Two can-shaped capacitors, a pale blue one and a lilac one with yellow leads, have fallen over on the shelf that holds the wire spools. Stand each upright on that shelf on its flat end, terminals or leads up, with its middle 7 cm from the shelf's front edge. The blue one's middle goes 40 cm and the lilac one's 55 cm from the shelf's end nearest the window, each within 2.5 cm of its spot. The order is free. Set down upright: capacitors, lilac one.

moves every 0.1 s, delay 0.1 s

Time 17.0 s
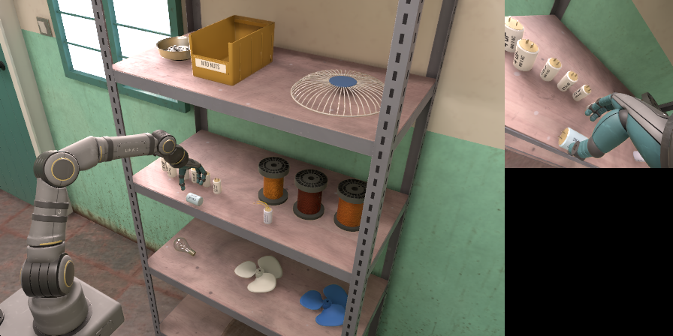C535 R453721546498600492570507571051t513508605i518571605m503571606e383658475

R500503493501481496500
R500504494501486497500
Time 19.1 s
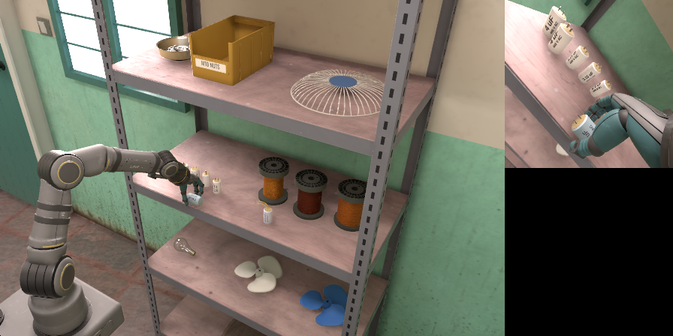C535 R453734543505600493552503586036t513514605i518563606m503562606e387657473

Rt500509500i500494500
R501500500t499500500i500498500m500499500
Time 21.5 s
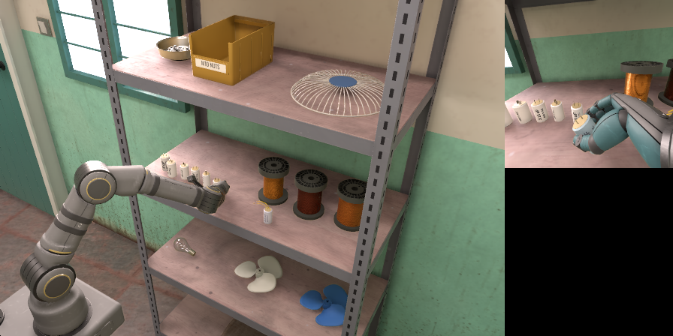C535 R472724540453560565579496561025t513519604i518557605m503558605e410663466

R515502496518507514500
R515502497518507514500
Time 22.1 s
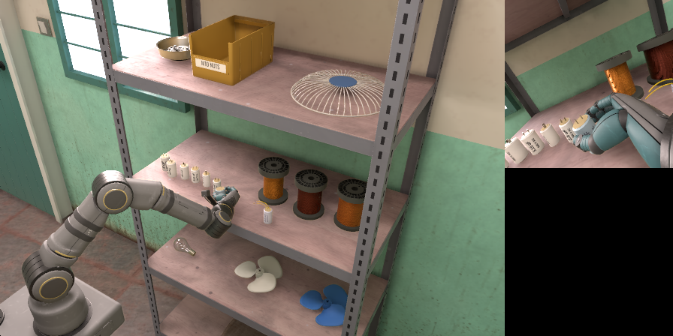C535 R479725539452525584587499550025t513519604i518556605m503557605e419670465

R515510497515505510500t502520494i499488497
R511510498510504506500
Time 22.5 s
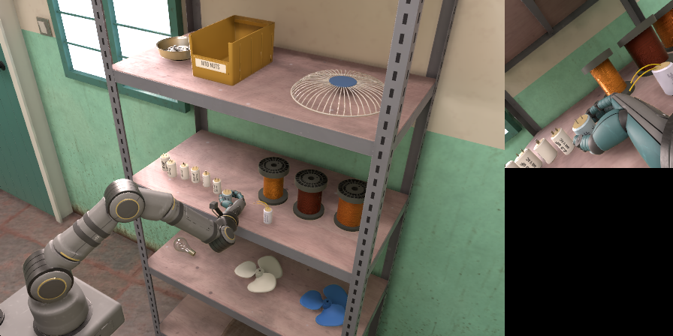C535 R484728538455509589589500545025t513520604i518557605m503558605e425676465

hold
hold
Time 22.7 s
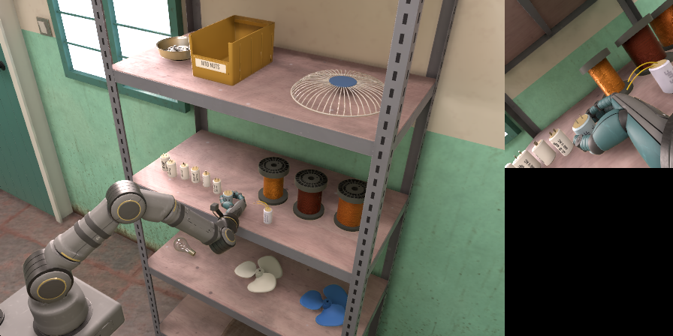C535 R484728538455508589589501545025t513520604i518557605m503558605e425676465

R500500500
R500502500
R500505500
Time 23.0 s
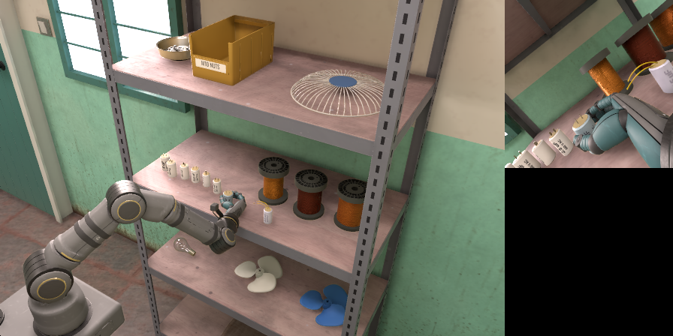C535 R484728538455508589589501545025t513520604i518557605m503558605e425677465

R500507500
R500507500
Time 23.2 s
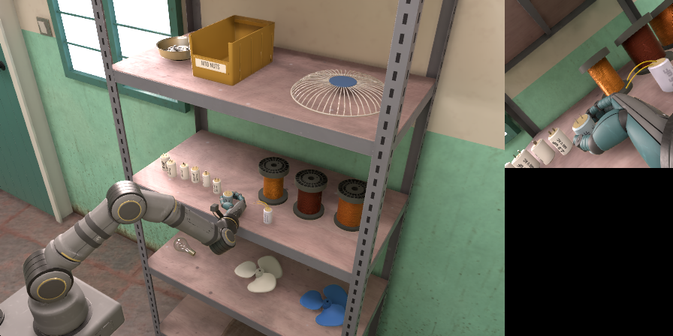C535 R484729538455508589589500545025t513520604i518557605m503558605e425677465

R500508500
R500499500
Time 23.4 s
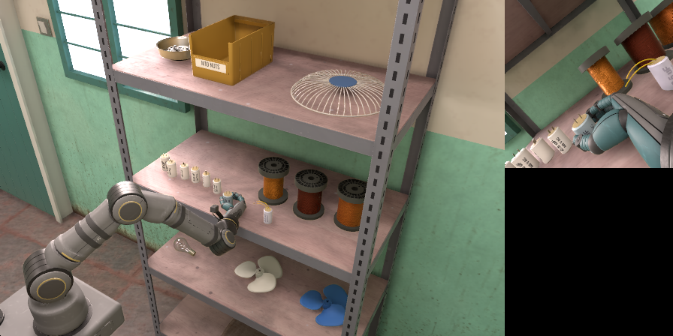C535 R484730538455508589589500545024t514520604i518557605m504557605e426678466

hold
hold
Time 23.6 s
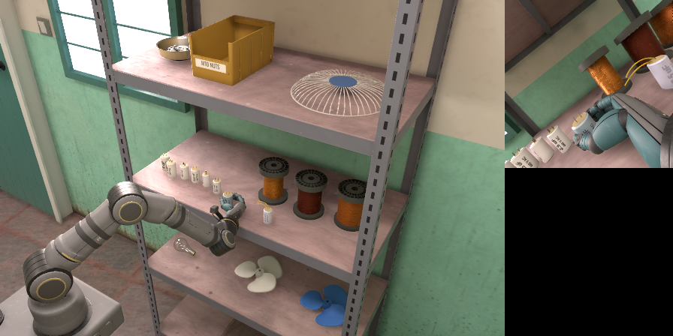C535 R484729538455508589589500545024t514521604i518556605m503557605e425677465

hold
hold
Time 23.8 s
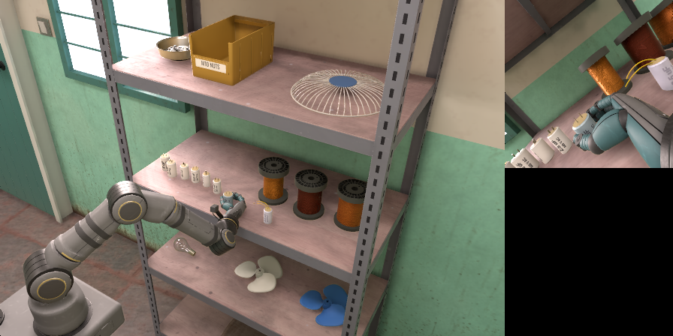C535 R484729538455508589589501545024t514521604i518556605m503557605e425677465

hold
R501500499t500514496i499491497m500494498
Rt500505499i500497499m500498499
Rt500499500i500501500m500501500
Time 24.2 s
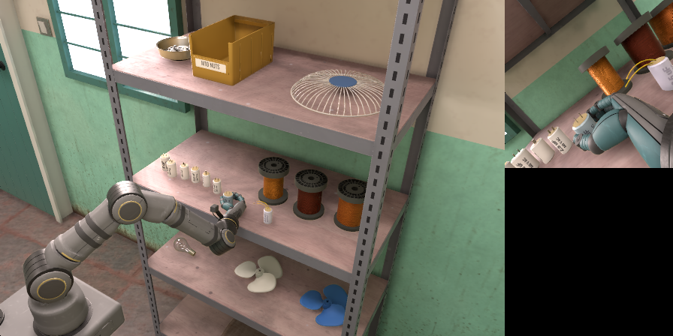C535 R484729538455508589589501545025t514520604i518557605m503557605e425677465

Rt500499500i500501500
Rt500499500i500502500m500502500
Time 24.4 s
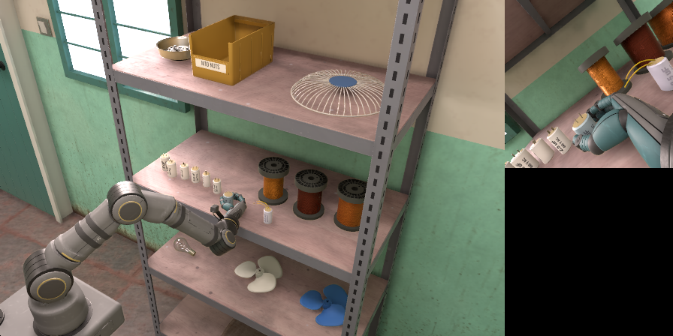C535 R484729538455508589589501545027t514518604i518558605m503559605e425677465

Rt500498500i500502500m500502500
Rt500495500i500507500m500506500
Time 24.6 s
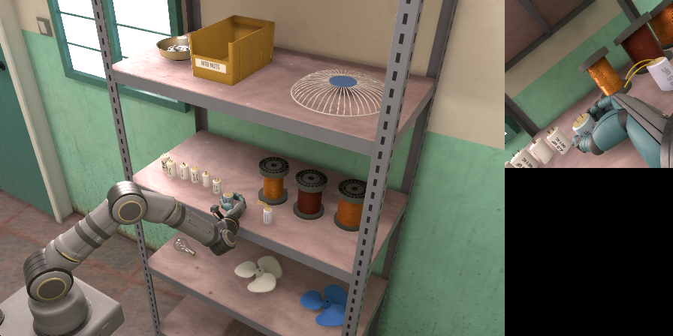C535 R484729538455508589589501545029t514518604i518559605m503560605e425677465

Rt499489500i500511500m500511500
Ri500511500m500511500
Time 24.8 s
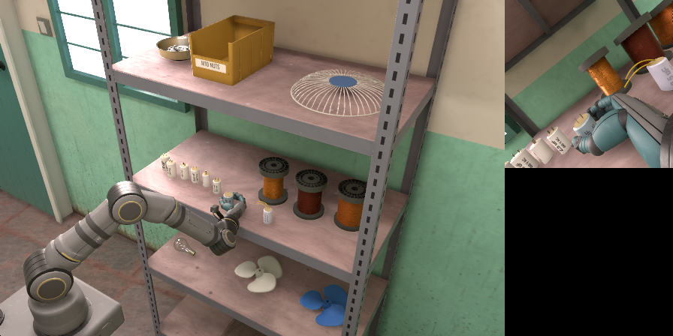C535 R484729538455508589589501545038t514514604i518564605m503564605e425677465

hold
hold
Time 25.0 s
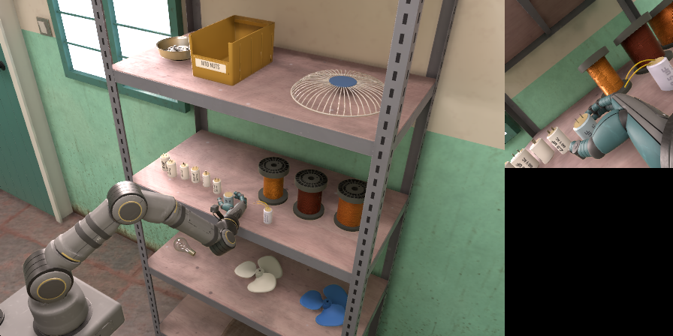C535 R484729538455508589589501545050t513508604i518570605m503571605e425677465

R500499499
R502499496i500501500
R504497492
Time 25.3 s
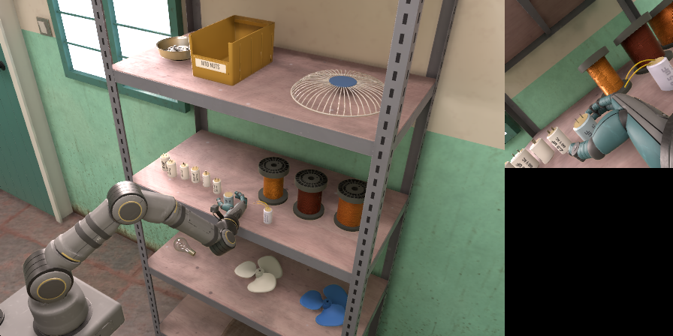C535 R484729538455508589589501545052t513507604i518571605m503572605e425677465

R508491485500499500500
R511484481500496500500
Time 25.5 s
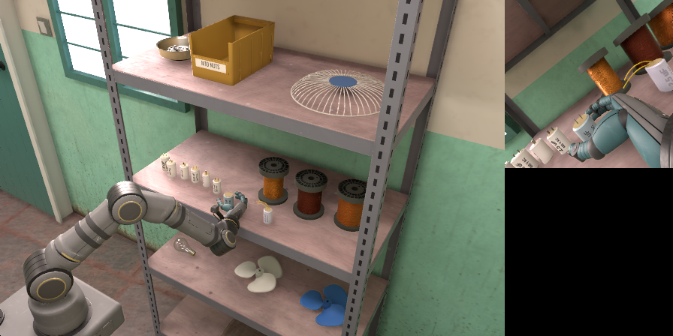C535 R485729537455508589589501545052t513507604i518572605m503572605e426677464

R511476482500489500500
R510473486500483500500
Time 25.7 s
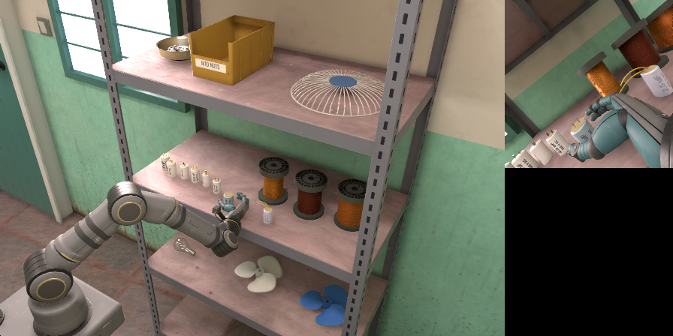C535 R486726533453508588588501547052t513507604i518572605m503572605e426677463

R507475491500483500500
R505480494500487500500
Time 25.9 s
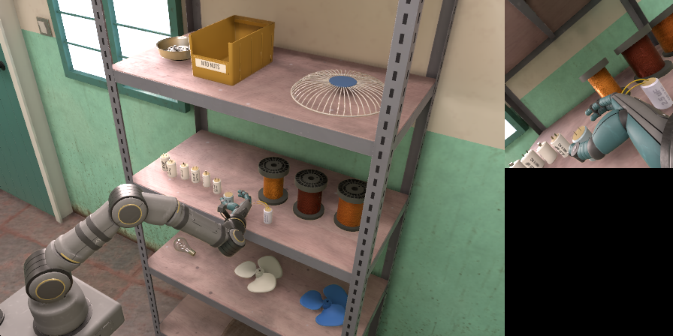C535 R488721531444508583583500556052t513507604i518572605m503572605e428679462

R502487497
hold
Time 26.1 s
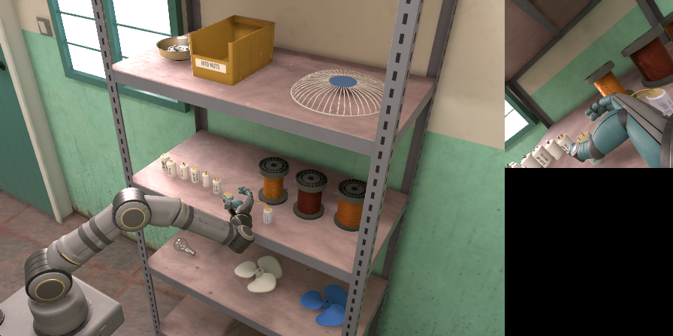C535 R488718530438508578579501562052t513507604i518572605m503572605e429680461

hold
hold
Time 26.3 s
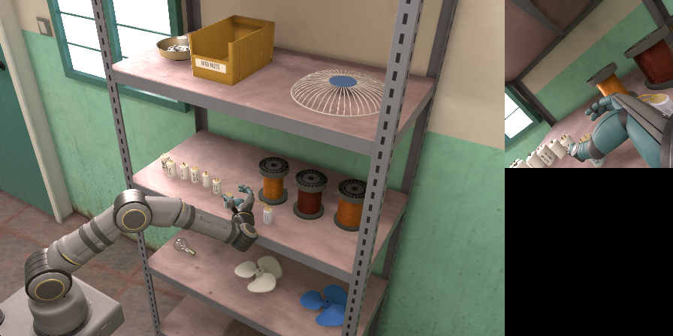C535 R488717529438508578578500563052t513507604i518572605m503572605e429680461

hold
hold
hold
R500500501
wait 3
R499499496
R498497489
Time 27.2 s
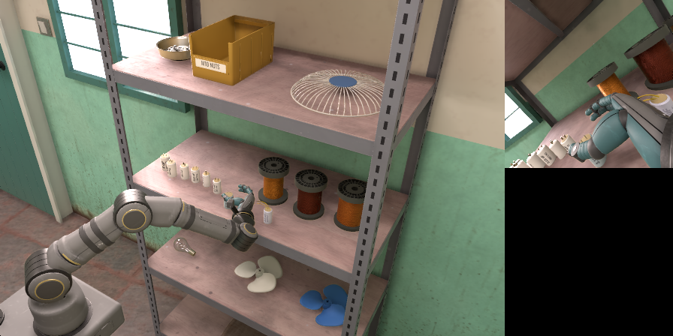C535 R488717530438508578578500563052t513507604i518572605m503572605e429680461

R495494476
R492491464
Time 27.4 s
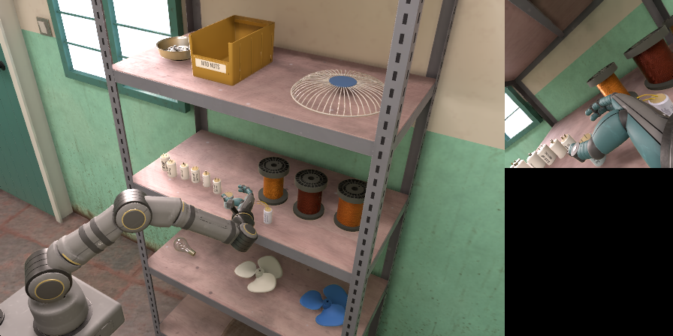C535 R488717528438508578578500563052t513507604i518572605m503572605e429679460

R490489455
R491488453
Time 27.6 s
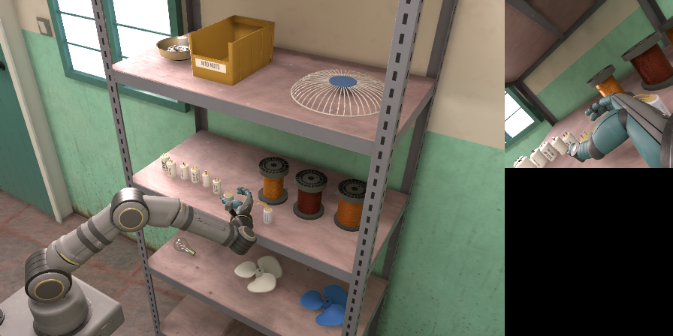C535 R486715522438508578578500562052t513507604i518572605m503572605e427675457

R493490462
R495494474
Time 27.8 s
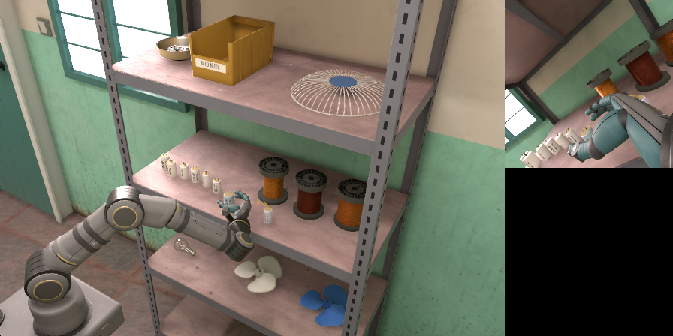C535 R485713514438508578578500562052t513507604i518572605m503572605e426672454

R497497487
hold
